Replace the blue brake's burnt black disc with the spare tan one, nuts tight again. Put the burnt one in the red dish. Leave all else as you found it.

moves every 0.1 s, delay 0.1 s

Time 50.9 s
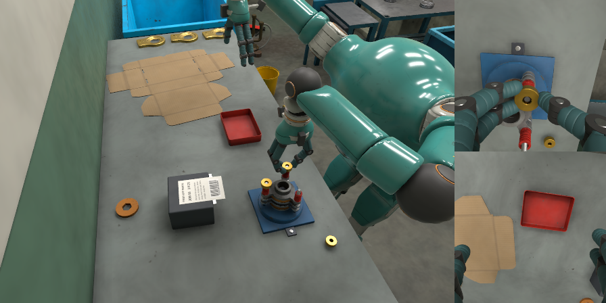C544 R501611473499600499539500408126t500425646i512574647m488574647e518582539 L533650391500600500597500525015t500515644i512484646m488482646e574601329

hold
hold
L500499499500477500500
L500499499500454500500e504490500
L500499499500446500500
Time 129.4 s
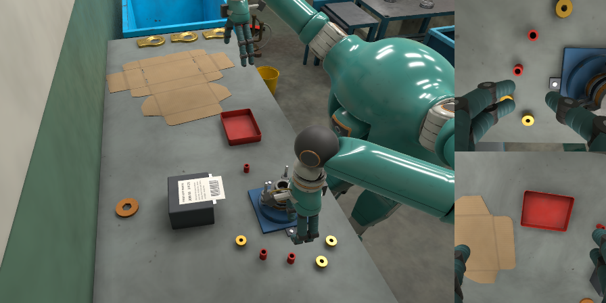C544 R501611473499600499539500408126t500425646i512574647m488574647e519582539 L531649349499600500480500598035t500527645i512474646m488474647e599597317

L497493548500505499500
L497498549500505500500
L498500545500504500500
L499500534501504500500
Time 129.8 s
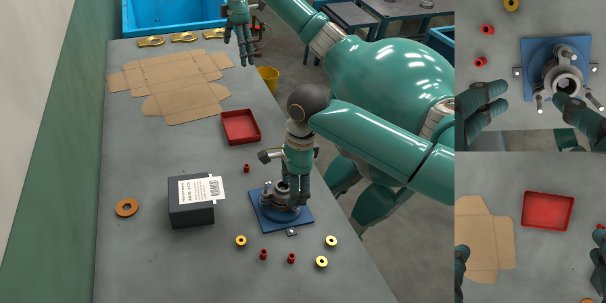C544 R501611473499600499539500408126t500425646i512574647m488574647e519582539 L530644369500600500487500599047t500533645i512468646m488468647e588593323

L499500522
L499501510
hold
L500500500500501500500
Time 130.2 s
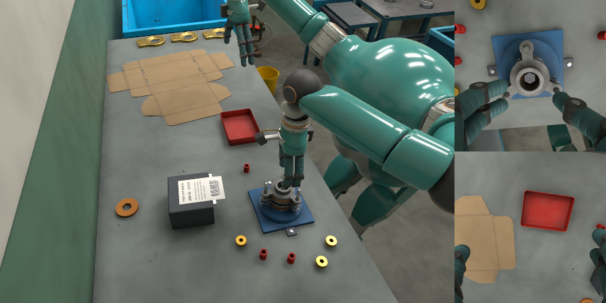C544 R501611473499600499539500408126t500425646i512574647m488574647e519582539 L530644380500600500490500600047t500533645i512468646m488468647e581593327

hold
L500502500500500500500
L499509500e500500500
L498516500
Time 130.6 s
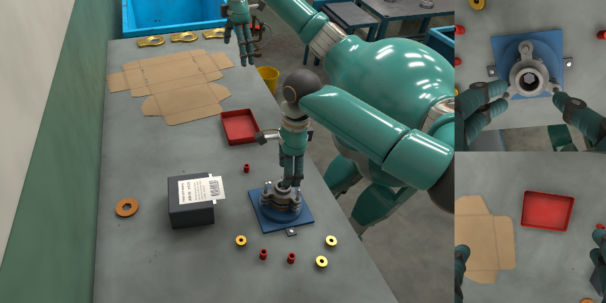C544 R501611473499600499539500408126t500425646i512574647m488574647e519582539 L529645380500600500491500600047t500533645i512468646m488468647e581593327

L499520500
L500522500t500497500i500504500m500504500
L500518500t500489500i500512500m500512500
L500513500
